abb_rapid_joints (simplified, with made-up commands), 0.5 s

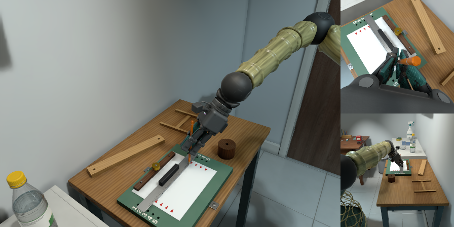R joints 114 28 77 117 -95 -49 -127, 663 150 869, 34 50 -80, 70 -70 -14, 6. Torso joints 397. Base. Camera 308 639 1375, 56 -63 -53, -76 -64 -4
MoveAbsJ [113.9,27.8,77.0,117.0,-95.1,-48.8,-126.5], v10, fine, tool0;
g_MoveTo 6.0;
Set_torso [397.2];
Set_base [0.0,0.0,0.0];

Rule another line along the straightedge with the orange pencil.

MoveAbsJ [114.2,29.1,76.2,117.6,-94.8,-48.7,-127.5], v30, fine, tool0;
g_MoveTo 0.0;
Set_base [-0.1,0.0,0.0];
